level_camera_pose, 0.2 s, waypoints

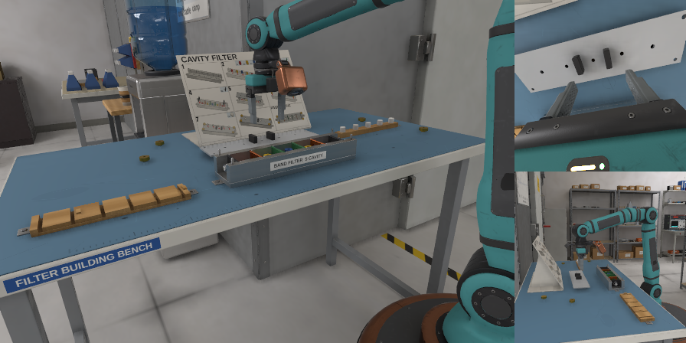R 23 203 970, 0 100 -1, 88 0 48, 82. Camera 295, -1 36 93, 100 4 0
R506551492500600499588500548082

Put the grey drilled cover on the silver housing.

R501554495500600499588500548082
